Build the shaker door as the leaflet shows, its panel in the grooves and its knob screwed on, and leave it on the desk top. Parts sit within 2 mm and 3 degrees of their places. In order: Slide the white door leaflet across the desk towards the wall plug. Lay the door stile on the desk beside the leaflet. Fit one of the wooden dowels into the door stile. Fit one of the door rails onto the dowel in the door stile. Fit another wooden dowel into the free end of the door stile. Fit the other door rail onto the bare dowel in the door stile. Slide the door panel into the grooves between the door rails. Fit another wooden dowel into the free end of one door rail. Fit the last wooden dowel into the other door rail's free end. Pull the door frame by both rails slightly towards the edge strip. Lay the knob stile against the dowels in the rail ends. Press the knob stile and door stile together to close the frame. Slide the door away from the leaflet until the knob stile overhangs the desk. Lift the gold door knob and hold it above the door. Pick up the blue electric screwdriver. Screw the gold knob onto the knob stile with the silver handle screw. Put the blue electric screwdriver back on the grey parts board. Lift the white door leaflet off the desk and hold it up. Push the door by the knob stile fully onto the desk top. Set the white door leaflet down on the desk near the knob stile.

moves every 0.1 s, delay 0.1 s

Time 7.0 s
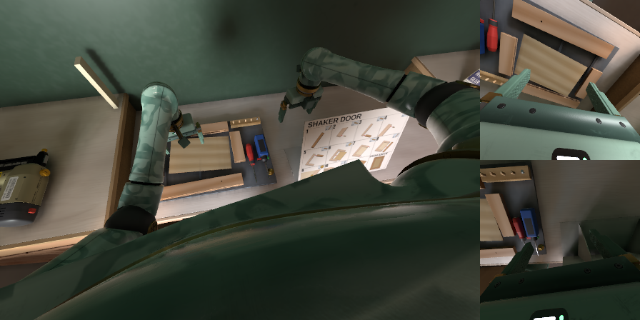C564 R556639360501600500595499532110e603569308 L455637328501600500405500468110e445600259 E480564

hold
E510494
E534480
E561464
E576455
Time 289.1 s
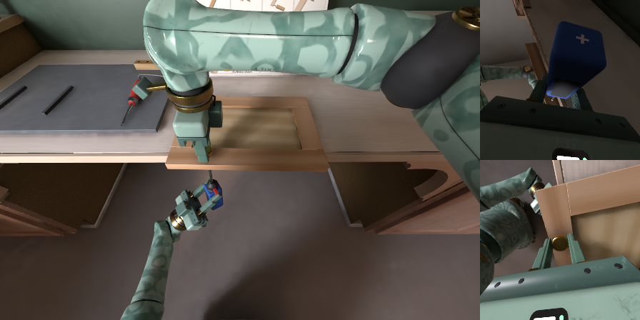C553 R484579313500600500502500600030e554524298 L485618313573446541452501588042e450615226 E500553

hold
hold
hold
L502494499
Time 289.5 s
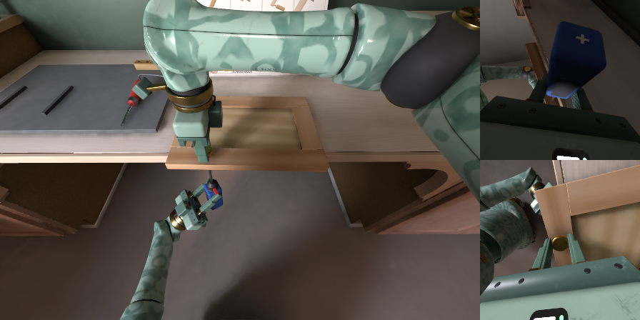C553 R483579313500600500502500600030e554524298 L485618313573446541452501588042e450615226 E500553

hold
hold
L502494500
hold
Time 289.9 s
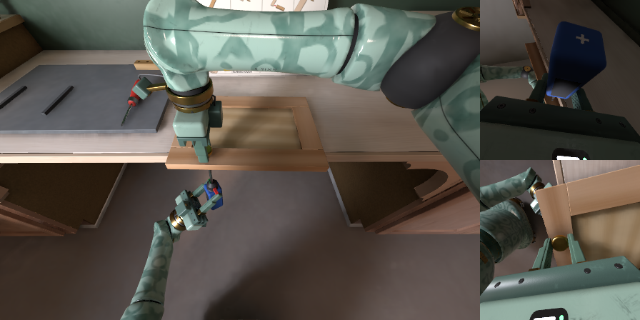C553 R484579313500600500502500600030e554524298 L485618313573446541452502588042e450615226 E500553

L501494500
L501494500
hold
hold
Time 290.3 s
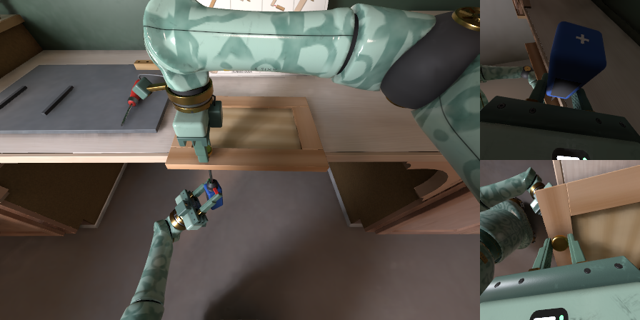C553 R483579313500600500502500600030e554524298 L485617313574446541452501588042e450615226 E500553

hold
hold
L502494499
hold
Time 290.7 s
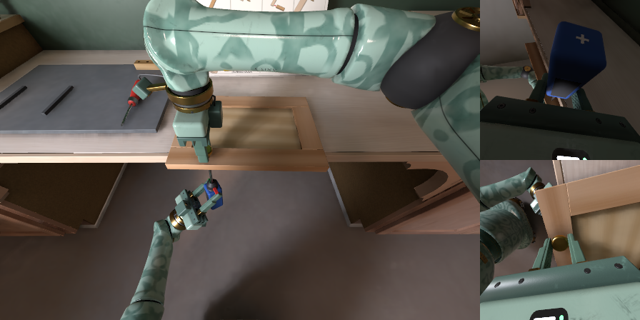C553 R483579313500600500502500600030e554524298 L485617313574446541452501588042e450615226 E500553

L501493500
hold
hold
hold
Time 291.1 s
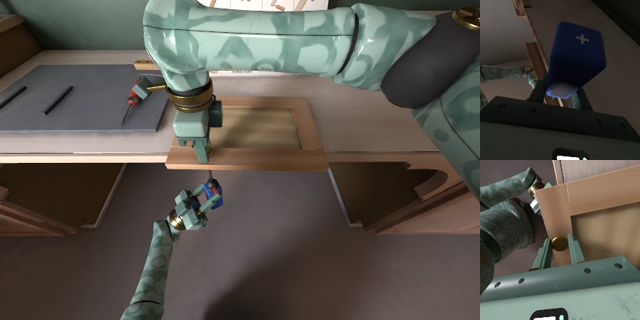C553 R484579313500600500502500600030e554524298 L485617313573446541452502588042e450615226 E500553

hold
hold
hold
hold
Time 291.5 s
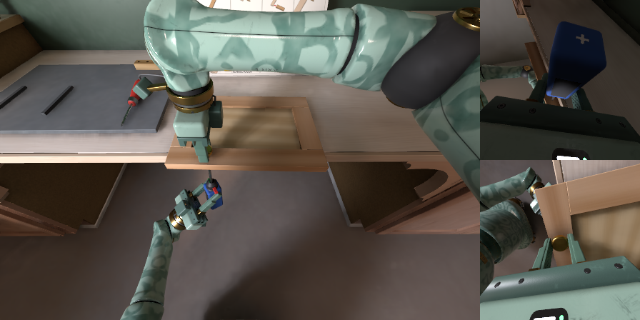C553 R484579313500600500502500600030e554524298 L485617313573446541452502588042e450615226 E500553

hold
hold
hold
hold
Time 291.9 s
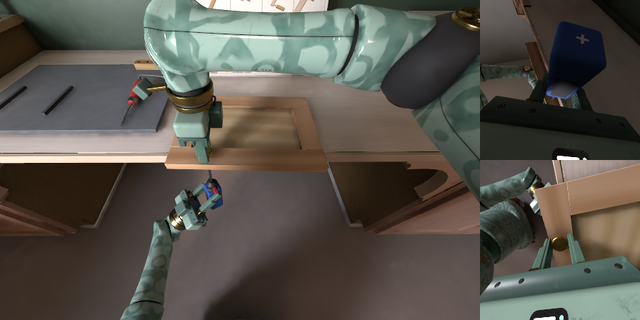C553 R484579313500600500502500600030e554525298 L485617313573446541452502588042e450615226 E500553

hold
hold
L502494500
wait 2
L502493500
hold
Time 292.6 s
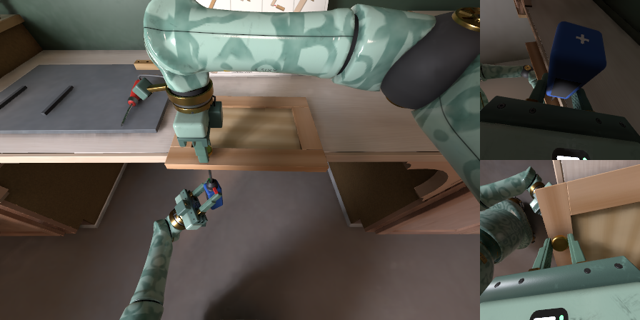C553 R484579313500600500502500600030e554524298 L485617313574446540453502588042e450615226 E500553

hold
hold
hold
hold
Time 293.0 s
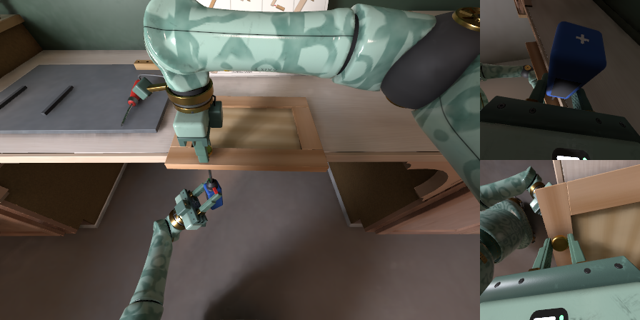C553 R484579313500600500502500600030e554524298 L485617313574446540453502588042e450615226 E500553

hold
hold
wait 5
R500505499 L502498500
R500503499 L502504500
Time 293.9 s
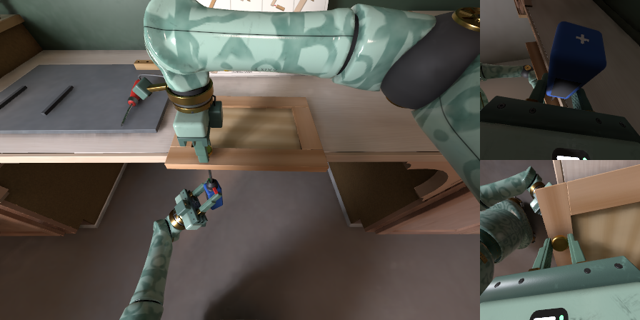C553 R484579313500600500502500600030e554524298 L485617313574446540453502588042e449615226 E500553

R500502499 L502510500
R500501499 L501517498
R500499499 L498522495
R500498499 L495523490
